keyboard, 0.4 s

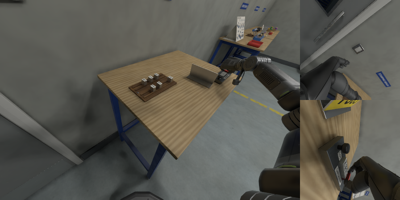R 548 307 634, 58 61 55, -69 1 72, 8, tips 17 30 124, 17 62 125, 7 45 63, -10 43 56, -22 42 51. L -251 1 127, 46 5 89, 87 -25 -44, 96, tips 15 12 123, 21 -106 124, 4 -106 125, -13 -107 122, -28 -104 102. Base. Camera 350, 7 71 70, 100 -10 0

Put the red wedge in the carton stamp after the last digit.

R> f1 thumb -2 -23 8 index -3 22 8
